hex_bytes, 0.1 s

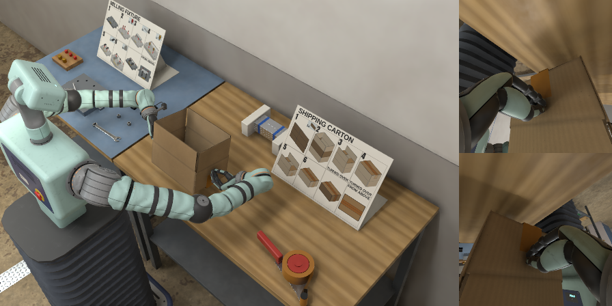R -126 1488 1299, -65 -10 76, -58 70 -41, 0, tips 13 36 103, 18 43 104, 3 40 104. L -317 1490 1489, 77 -8 -63, 40 -71 58, 0, tips 11 -34 103, 19 -40 104, 3 -42 104. Base. Camera 1643, -4 73 68, 100 5 0

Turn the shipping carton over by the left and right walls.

82F82E8047BB7DE71CFED8008008008008008008008008008317E37FF8398028C7FFF800800800800800800800800800800800800
